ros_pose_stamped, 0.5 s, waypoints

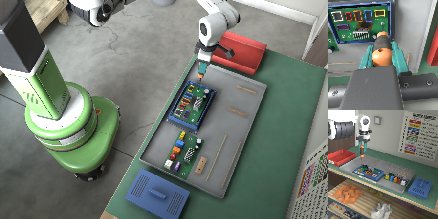R 733 42 205, -3 1 -100, 9 100 0, 31. Base. Camera 770 -750 1187, -13 49 -86, 97 24 -1
pose: {position: {x: 0.7333, y: 0.0425, z: 0.2049}, orientation: {x: -0.043, y: -0.999, z: -0.003, w: 0.013}}
gripper: {position: 0.0312}
base: {forward: 0.0000, left: 0.0000, turn_left: 0.000}

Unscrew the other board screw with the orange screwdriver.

pose: {position: {x: 0.7327, y: 0.0433, z: 0.1983}, orientation: {x: 0.009, y: -1.000, z: -0.002, w: 0.012}}
gripper: {position: 0.0000}
base: {forward: 0.0002, left: -0.0002, turn_left: 0.000}
